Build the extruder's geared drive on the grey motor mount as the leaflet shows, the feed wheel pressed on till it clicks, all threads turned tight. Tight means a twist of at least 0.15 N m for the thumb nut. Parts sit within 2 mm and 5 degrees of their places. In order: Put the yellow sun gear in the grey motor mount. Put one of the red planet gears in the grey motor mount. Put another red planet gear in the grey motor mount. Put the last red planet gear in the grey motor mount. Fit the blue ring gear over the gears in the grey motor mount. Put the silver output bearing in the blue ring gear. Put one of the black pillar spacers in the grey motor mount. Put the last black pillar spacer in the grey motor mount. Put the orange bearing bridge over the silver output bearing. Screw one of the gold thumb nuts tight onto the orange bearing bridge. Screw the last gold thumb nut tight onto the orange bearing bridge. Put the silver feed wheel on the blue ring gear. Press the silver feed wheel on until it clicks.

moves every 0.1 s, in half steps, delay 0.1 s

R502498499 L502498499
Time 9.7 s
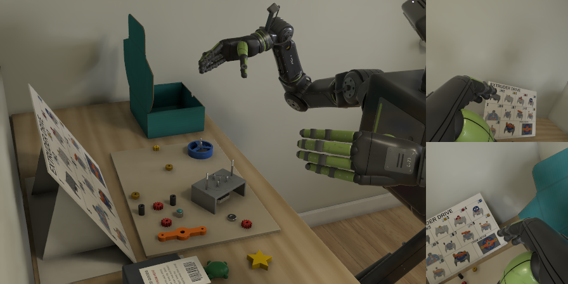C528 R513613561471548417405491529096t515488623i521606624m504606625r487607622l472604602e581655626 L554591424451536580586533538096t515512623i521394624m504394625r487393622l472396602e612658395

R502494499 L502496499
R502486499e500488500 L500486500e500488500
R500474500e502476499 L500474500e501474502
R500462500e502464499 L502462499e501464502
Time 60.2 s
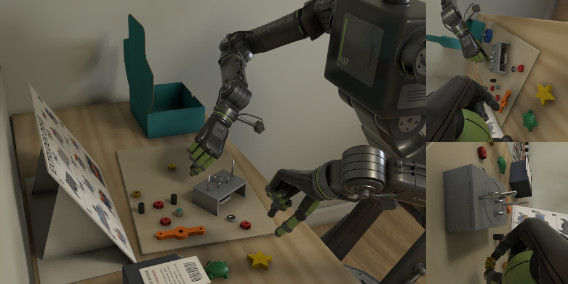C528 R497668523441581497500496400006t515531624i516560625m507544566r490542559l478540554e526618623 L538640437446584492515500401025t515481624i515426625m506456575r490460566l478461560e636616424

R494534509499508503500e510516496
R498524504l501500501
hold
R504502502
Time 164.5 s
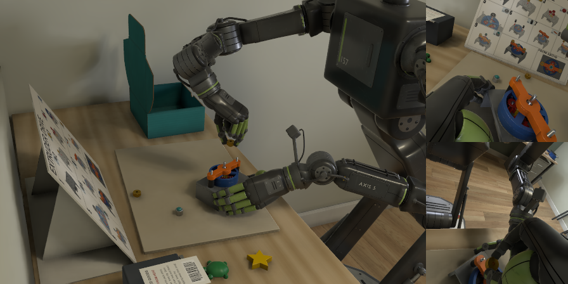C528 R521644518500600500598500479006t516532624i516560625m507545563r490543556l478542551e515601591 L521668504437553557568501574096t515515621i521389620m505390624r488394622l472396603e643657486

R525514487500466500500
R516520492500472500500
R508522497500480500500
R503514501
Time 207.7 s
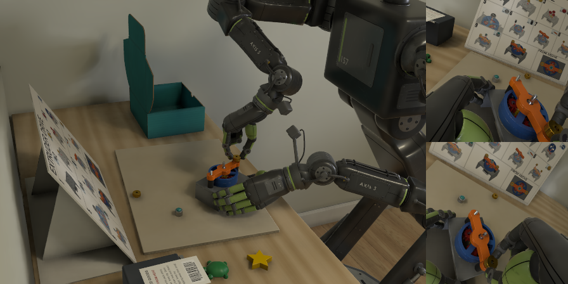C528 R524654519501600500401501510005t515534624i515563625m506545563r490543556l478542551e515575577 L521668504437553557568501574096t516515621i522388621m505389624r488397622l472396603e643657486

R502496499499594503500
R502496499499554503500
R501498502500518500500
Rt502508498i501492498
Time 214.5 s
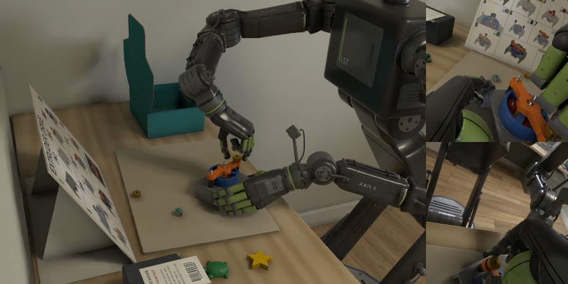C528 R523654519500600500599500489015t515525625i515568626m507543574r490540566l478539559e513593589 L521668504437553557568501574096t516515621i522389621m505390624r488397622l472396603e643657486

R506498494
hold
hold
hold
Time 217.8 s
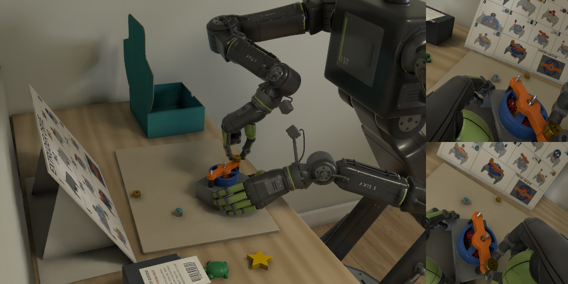C528 R524654519501600499400501495006t514531625i516559626m507545563r490543556l478542550e514597591 L521668504437553557568501574096t516515621i522389621m505390624r488397622l472396603e643657485

R503498498503602501500e513456412
R503496498503566501500t505513496i502488496e510466444
R502496499502526499500
hold
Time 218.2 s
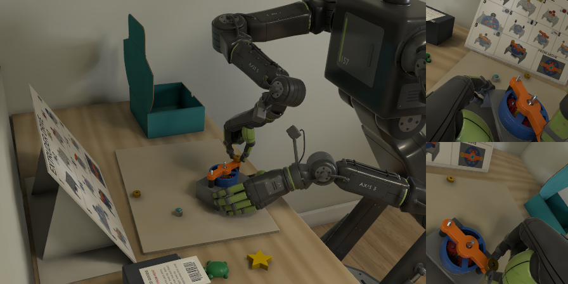C528 R524654518500600500414500551006t514531624i516559626m507545563r490543556l478542550e516592574 L521668504437553557568501574096t516515621i522389621m505390624r488397622l472396603e643657485

hold
Rt504511497i502490497
Rt501504499i500496499
Rt500499500i500501500 Lt496488502m500512502r501500500
Rt500497500i500503500
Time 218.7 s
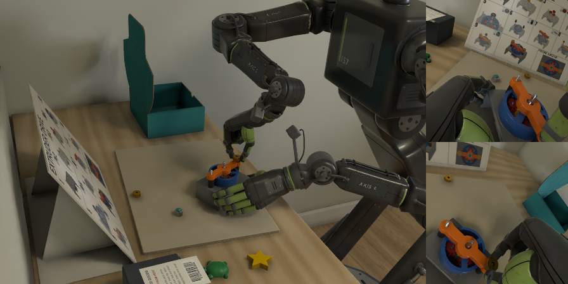C528 R524654519500600500415500552007t514531624i515560626m507545563r490543556l478542550e517592573 L521668504437553557568501574096t517515621i522389621m505390624r488397622l472396603e643657485

Rt500495500i499505500
R503498501t501493500i499508500m500499504r500498503l500499501
Rt501497500r500498506l501498505
Rm500498505r500498506l500498504
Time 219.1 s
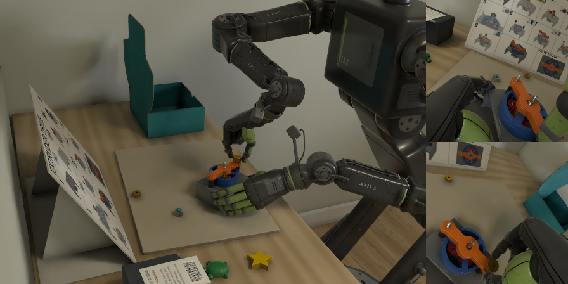C528 R524654518500600500415500552016t514524625i515567626m507544565r490541558l478541551e517592573 L521668504437553557567501574096t515515621i522389621m505389624r488397622l472396603e643657486

Ri500500499m499500506r500500503l501499506 Lt499489502r501502501
Rt500501500m499500505r500500502
Rm499501504r500500502l501499504
Rr500500502l500500502e500480493
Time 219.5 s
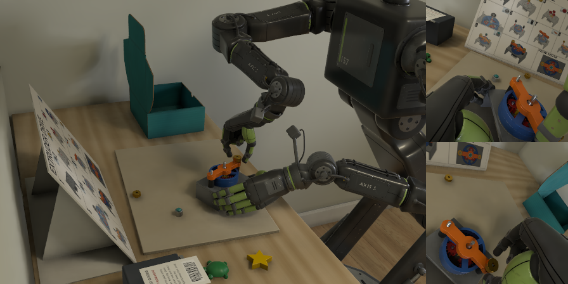C528 R524654518500600500415500552016t515525624i515568625m506543571r490540562l479540557e517592573 L521668504437553557567501574096t515515621i522389621m505389624r488397622l472396603e643657486

Rm500500502r500500502l500500501e498454489
R502498499m500500502r500500502e501442483
Re503444482
R500494500498472501500e500446500
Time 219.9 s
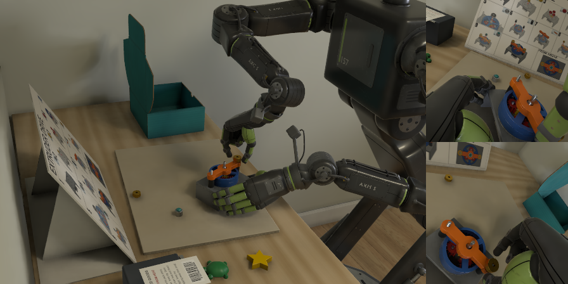C528 R524654518500600500415500552016t515525624i515569625m506543574r490540566l478539559e517581570 L521668504437553557567501574096t516515621i522389621m505389624r488397622l472396603e643657486

R498492501498430501500
R499490503500404500500e484454557
R501490502500396500500e487448565
R501494502500394500500e491446572
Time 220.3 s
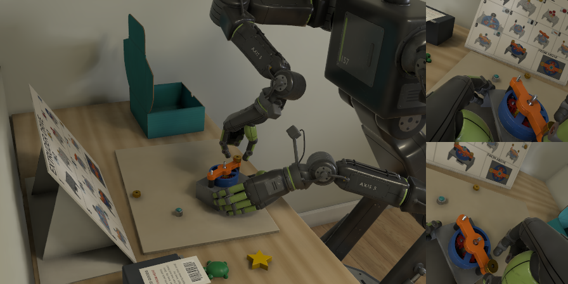C528 R524653518500600500400500501016t515525624i515568625m506543574r490540566l478539559e514570580 L521668504437553557567501574096t516515621i522389621m505390624r488397622l472396603e643657486

R500496500500394500500
R500498500500394500500e497468582
R500498500498396501500
R502496499498398501500e509460551
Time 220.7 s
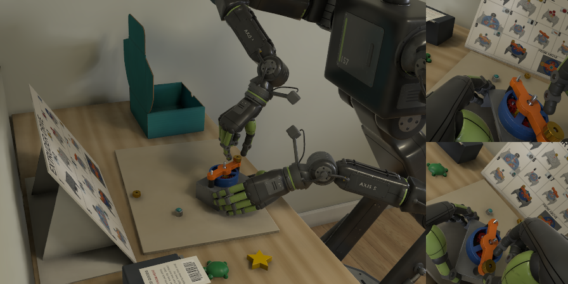C528 R524652518500600501423501436016t515525624i515568625m506543574r490540566l478539559e514563593 L521668504437553557567501574096t516515621i522389621m505389624r488397622l472396603e643657486

R501498497500404500500
R500496496499420498500 Lt500489503
R500496496499450498500
R501496497498474501500
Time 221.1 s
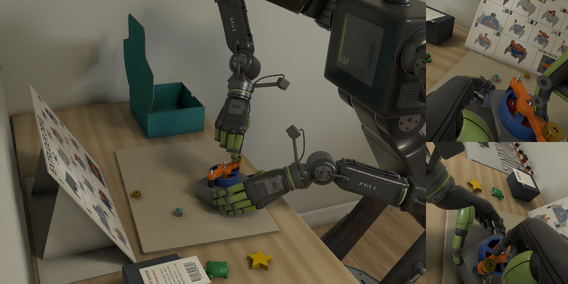C528 R524652518500600500488500401016t515525624i515568625m506543574r490540566l478539559e517550596 L521668504437553557567501574096t516516621i522389621m505390625r488397623l472396603e643657486

R502498499500482500500
R500498500500484500500
R502498499500484500500
R503498498499484498500
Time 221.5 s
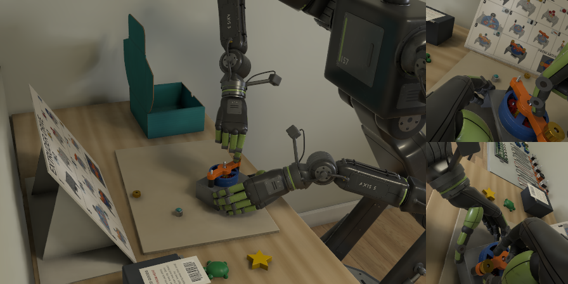C528 R524652518500600500502500400016t515525624i515568625m506543574r490540566l478539559e519547591 L521668504437553557568501574096t516517621i522389621m505390625r488398623l472396603e643657486

R501496494497484499500
R502498499498484501500e501500494
R501500502501484502500e497504499
R501500502502484499500
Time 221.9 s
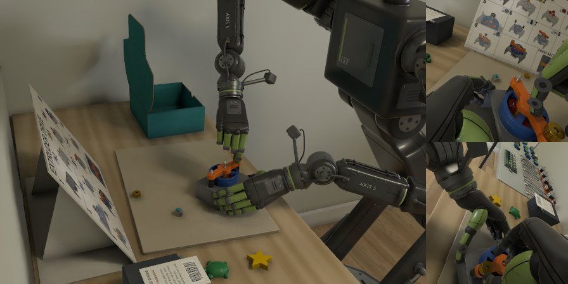C528 R524652518500600499513499401016t515525624i515568625m506543574r490540566l478539559e520546589 L521668504437553557568501574096t516517621i522389621m505390625r488398623l472396603e643657486

R503498501500484500500
R503498501500482500500
R503496498500456500500e493516497
R504498495500420500500e481546500
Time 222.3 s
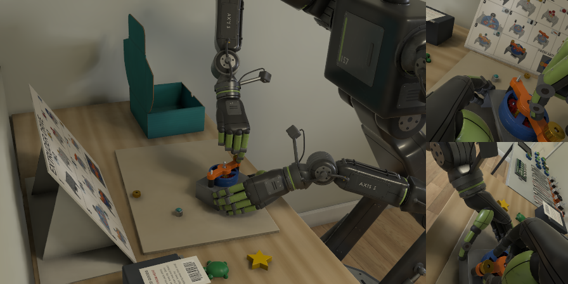C528 R524652518500600500525500403016t515525624i515568625m506543574r490540566l478539559e520546589 L521668504437553557568501574096t516517621i522389621m505390625r488398623l472396603e643657486

R503502498501400502500e472574501
R502504503501396502500e472592494
R502506503501396502500e479600478
R502508503501396502500e489598457
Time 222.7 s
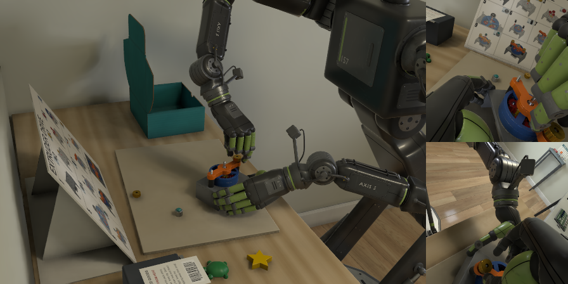C528 R524653518500600500581500441016t515525624i515568625m506543574r490540566l478539559e515561588 L521668504437553557568501574096t516517621i522389621m505390625r488398623l472396603e643657486

R504506502500426500500e499562461
R504502502502468499500
hold
hold
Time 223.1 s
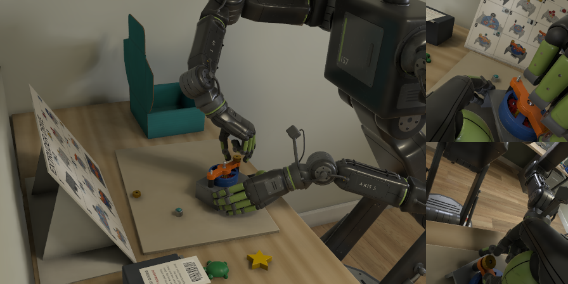C528 R524654518500600500599500490016t515525624i515568625m506543574r490540566l478539559e514574582 L521668504437553557568501574096t516517621i522389621m505390625r488398623l472396603e643657486

hold
hold
R504498502
R504500507 Lt498487503i498513504r501500500
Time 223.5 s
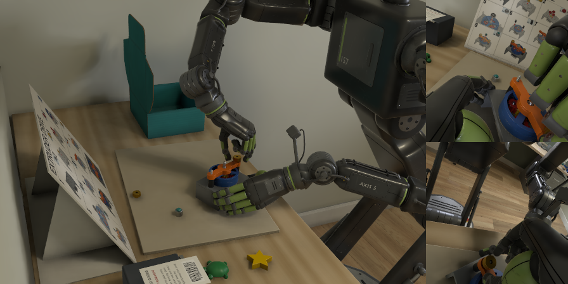C528 R524654518500600500600500490016t515525624i515568625m506543574r490540566l478539559e514574582 L521668504437553557568501574096t516517621i522389621m505390625r488398623l472396603e643657486

hold
hold
hold
Rt500505500i500496500
hold
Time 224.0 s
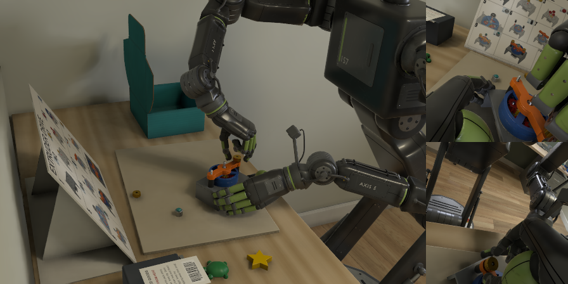C528 R525654519500600500600500490015t515526624i515568625m506543574r490540566l478539559e513574582 L521668504437553557568501574096t516517621i522389621m505390625r489397622l472396603e643657486

Rt500505500i500496500
Rt500505500i500496500
Rt500499500i500496500
Ri500496500
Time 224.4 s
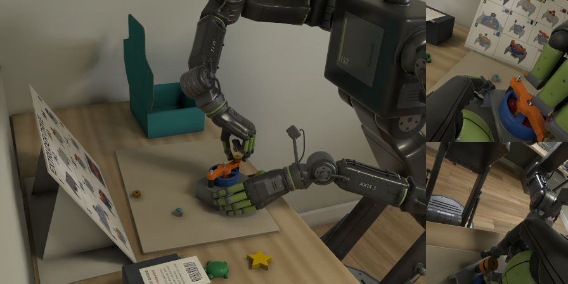C528 R524654519500600500600500490008t515530625i515563625m506543574r490540566l478539559e513574582 L521668504437553557568501574096t516517621i522389621m505390625r489397622l472396603e643657486

Ri500495500
Rt500505499i500498499
Rt501510498i501494498m500500497r500500498l501500498
Rt501508498i501496498r500500497
R501498502500524500500t501506499m500500497l501500497
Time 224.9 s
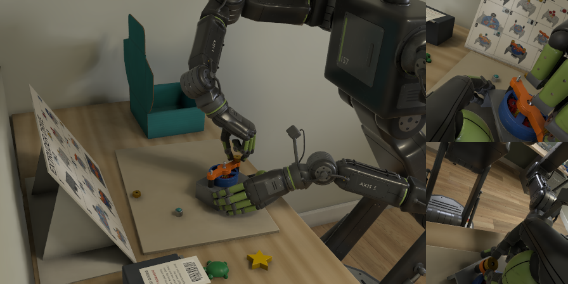C528 R524654519500600500600500490007t515531624i515561625m506543573r490540565l479539558e513574582 L521668504437553557567501574096t516517621i522389621m505390625r489397622l472396603e643657486

R501496502500564500500i501495499m500500497r500500497
R501494502500592500500t501506499m500500497r500500497l500500498
R502496503500602500500t502508498i501494498m500500497l500500498
R503496501497604499500t503509498i501492498m500500497r500500497l500500498
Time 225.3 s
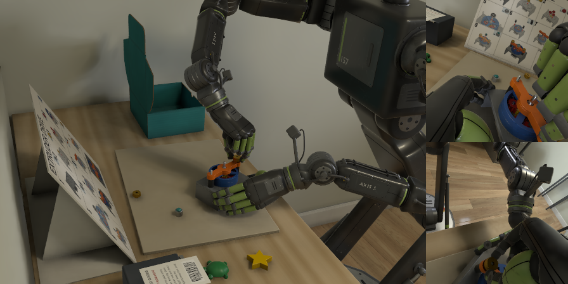C528 R524654519500600501576501435007t513531624i516561625m506544569r490540561l479540555e512568595 L521668504437553557568501574096t516517621i522389621m505390625r489397622l472396603e643657486

R503494498497602499500t503510497i501491497m500500497l500501498
R503494498499584498500t504512497i501491497m500500497r500501497l500501498
R503496498500552500500t504513496i501490496m500500497l500501498
R503496498500530500500
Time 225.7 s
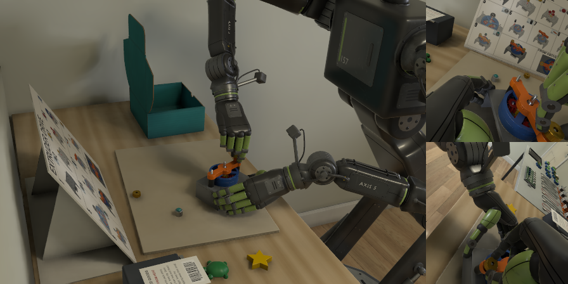C528 R525654519501600500530500404006t513531624i516560625m506544566r490540558l478540553e515556597 L521668504437553557568501574096t516517621i522389621m505390625r489397622l472396603e643657485

R503496498498522501500i501490497m500501498r500501499l500501499
R503496501498522501500l500501499
R503496498500520500500
R503496498500520500500r500501499e512480481
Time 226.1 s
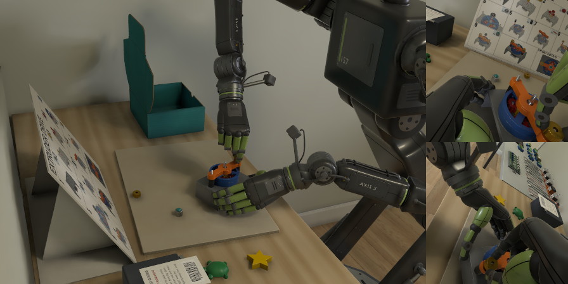C528 R525654519500600500512499401006t514532624i516560625m506545563r490541557l478542551e518549592 L521668504437553557568501573096t516517621i522389621m505390625r489397622l472396603e643657485

R502496499500522500500e506490491
R501498502501520502500e502498499
R501498502501522502500
R504498500500548500500e498504501
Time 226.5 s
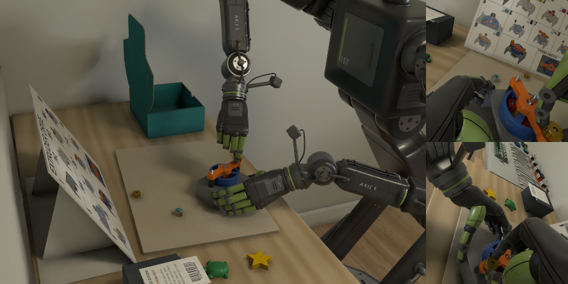C528 R525654519500600500496500400006t514531624i516560625m506545563r490542556l478542551e519547590 L521668504437553557568501573096t516517621i522389621m505390625r489397622l472396603e643657485

R504496495499582498500e486530511 Lt500487502i498514504r500501500
R504498500502598499500e479548504
R502500503502602499500e479564485
R502498499500604500500e478582473
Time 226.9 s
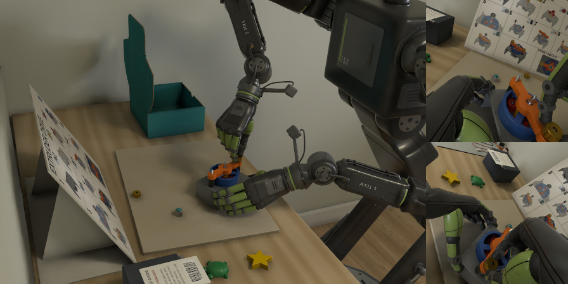C528 R525654519500600500440500420006t514531624i516560625m506545563r490542556l478542551e517552591 L521668504437553557568501573096t516515621i522388621m505389625r488397622l472396603e643657485

R503498498500604500500e480610468
R503498498500604500500e488608458
R502498499500604500500
R502498499500604500500t505513497r499501499e514546429
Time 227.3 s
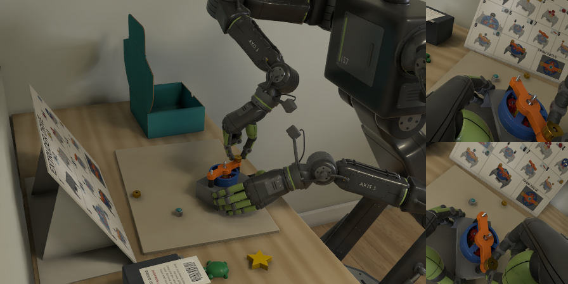C528 R524654519501600500401501484006t514531624i516560625m506545563r490542556l478542551e513572584 L521668504437553557568501573096t516515621i522389621m505389625r488397622l472396603e643657485

R502498496499600503500e520532431
R502498496499568503500
R502498496498530501500
hold
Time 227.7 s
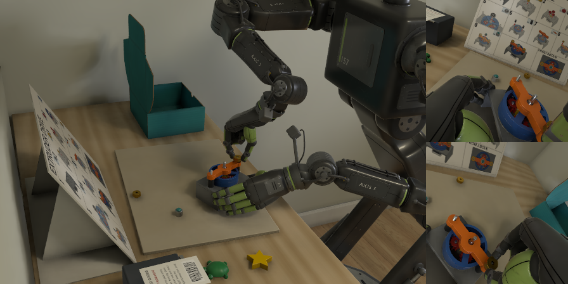C528 R525654519500600501409500542006t515532624i515561625m506545563r489543556l478542551e516580572 L521668504437553557568501573096t517515621i522389621m505389625r488397622l472396603e643657485

hold
Rt502510497i501491497
Rt501504499i500496499
Rt500499500i500501500
Rt501497500i500503500
Rt501496500i500504500
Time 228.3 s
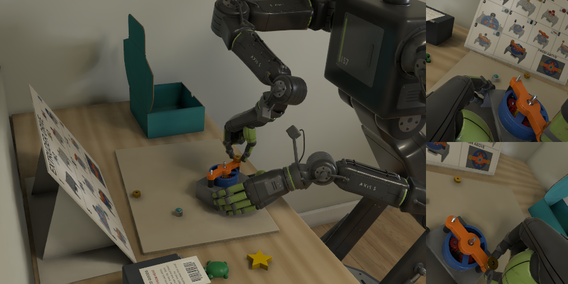C528 R525654519500600500410500543008t515531625i515563626m506545563r489543556l478542551e516581572 L521668504437553557568501574096t517515621i522389621m505389625r488397622l472396603e643657485

Rt501492500i500507500m500500502r500499504l501498502
Rt500494500m500499507l500499503
Rr500498507l501498506
Rm500500506l500500504
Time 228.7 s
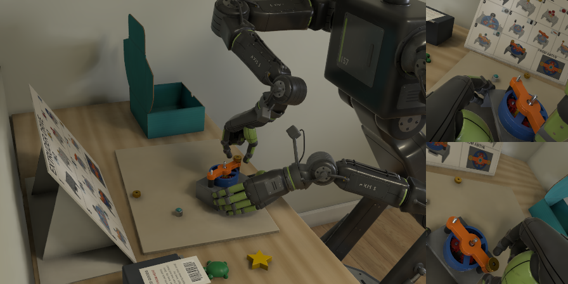C528 R524654518500600500410500543018t515524625i515570626m506544568r490542559l478540553e516581572 L521668504437553557568501574096t516515621i522389621m505389625r488397622l472396603e643657485

Rm500500502r500501503l500500502
R501498502500496500500m500500502r500500502l500500502
R501494502500466500500t500501500m500500502r500500502
R500492500500426500500m500500502r500499503e488460541
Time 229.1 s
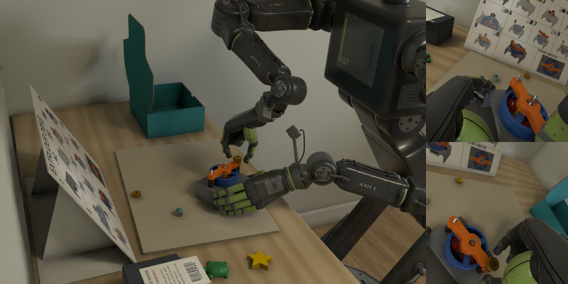C528 R524654518500600500406500533019t515523624i515570626m506543572r490541564l478540558e516580573 L521668504437553557568501574096t516515621i522389621m505389625r488397622l472396603e643657486

R499490503500404500500m500500502r500500501l501500501e487452558
R499492503500400500500m500500502r500499501e487458572
R501496502498400501500e489466583
R501500502498398501500l500499501
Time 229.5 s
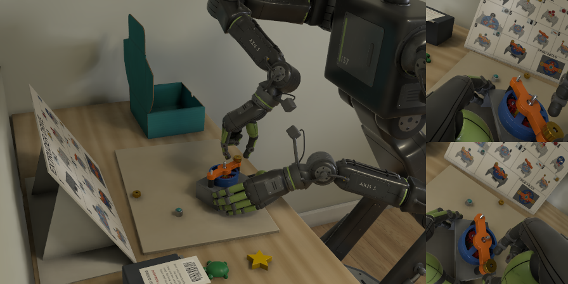C528 R524653518500600500408500461018t516524624i515570626m506543574r490540566l479540559e513570588 L521668504437553557568501574096t516515621i522389621m505389625r488397622l472396603e643657486

R501504502500398500500e499474581
R500506500500402500500
R499502498500434500500
R499498498497474499500
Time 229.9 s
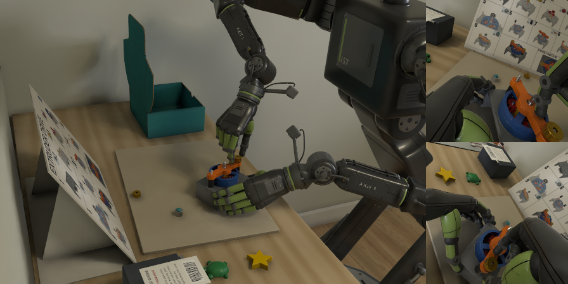C528 R525654519500600500452500412018t516524624i515570626m506543574r490540566l478539560e513565601 L521668504437553557568501574096t516515621i522389621m505389625r488397622l472396603e643657485

hold
R503500501500500500500
hold
hold
hold
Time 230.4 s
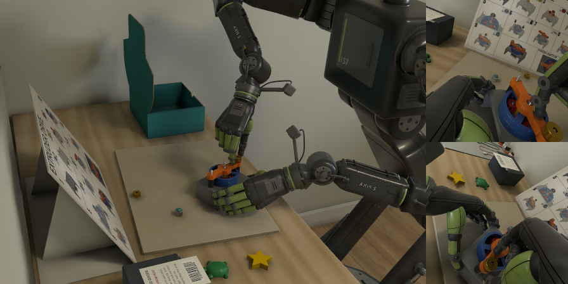C528 R524654519500600500454500411018t516524624i515570626m506543574r490540566l478539560e513565602 L521668504437553557568501574096t516515621i522389621m505389625r488397622l472396603e643657485

R506500501
hold
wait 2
Rt500505500i500495500
hold
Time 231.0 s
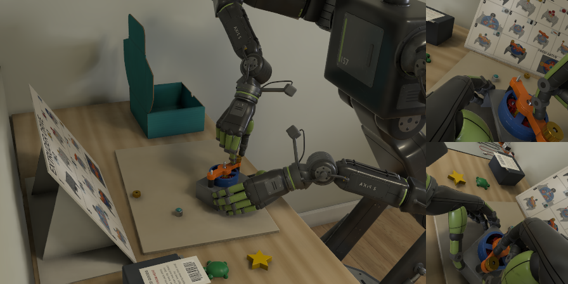C528 R525654519500600500454500411018t516524624i515570626m506543574r490540566l478539560e513565602 L521668504437553557568501574096t516515621i522389621m505389625r488397622l472396603e643657485

Rt500505500i500494500
Rt499504500i500494500
Rt499504500i500494500
Rt499504500i500494500
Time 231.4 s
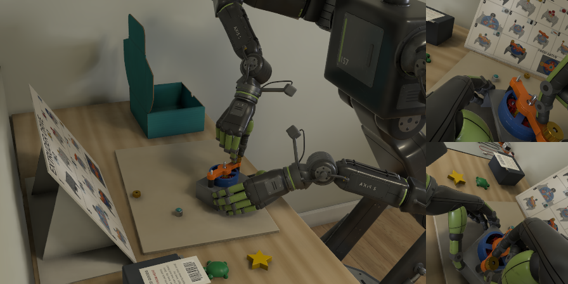C528 R525654519500600500454500411009t515530624i515564626m506543574r490540566l478539560e513565602 L521668504437553557568501574096t516515621i522389621m505389625r488397622l472396603e643657485

Rt500501499i500497499
Rt500505498i501493497m500500499r500501499l501500499
Rt501510497i502489496m500500497r500500497l501501497
Rt501512497i502486496 Li497515504r501502501
